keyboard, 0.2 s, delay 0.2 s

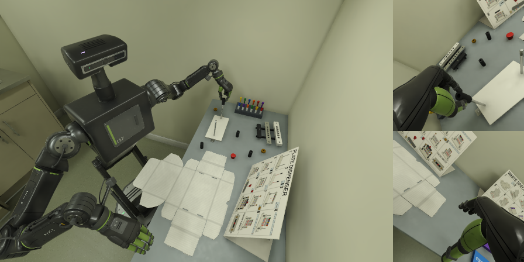R -204 701 183, 0 100 0, 97 0 -26, 96, tips 15 -12 123, 21 106 124, 4 106 125, -13 107 122, -28 104 102. L 187 710 978, -1 100 0, -86 -1 50, 6, tips 15 -31 125, 15 -61 126, 7 -45 63, -10 -43 56, -22 -42 51. Base. Camera 897, 1 72 70, 100 -1 0

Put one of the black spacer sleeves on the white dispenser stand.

L> f21 w1 k6 j3 x6
